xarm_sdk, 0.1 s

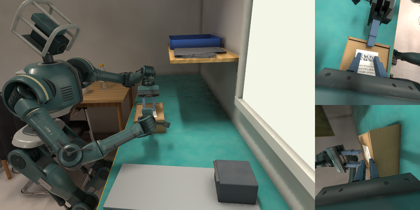R 489 26 92, -17 95 -25, 7 -25 -97, 12. L 481 80 108, 10 -57 -82, -98 -18 0, 37. Base. Camera 707 -949 539, -16 92 -36, 99 16 -4
right.set_servo_cartesian([489.0, 25.7, 91.8, -104.8, -1.5, 10.3])
right.set_gripper_position(93)
left.set_servo_cartesian([480.6, 80.0, 108.4, 179.9, -35.1, -79.3])
left.set_gripper_position(288)
base.move(0.0, 0.0, 0.0)

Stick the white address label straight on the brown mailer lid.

right.set_servo_cartesian([489.8, 24.2, 87.5, -105.4, -1.3, 10.2])
right.set_gripper_position(100)
left.set_servo_cartesian([484.4, 58.8, 98.4, 180.0, -35.2, -79.1])
